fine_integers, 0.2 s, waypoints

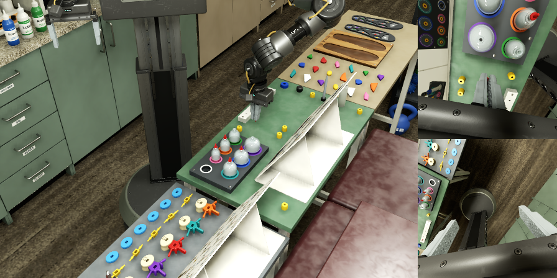R 364 -230 492, 0 0 -100, 0 -100 0, 110. L 318 322 123, 0 0 -100, -67 -74 0, 4. Base. Camera 1623 23 1125, -77 8 -64, 12 99 -2
36436,-22957,49210,31412,6,6,11000,31774,32190,12347,29313,-11224,-58,383,0,0,0

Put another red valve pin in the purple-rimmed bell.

36419,-23010,49221,31423,9,-3,11000,38182,29831,12546,29326,-11241,-59,0,-1,11,2
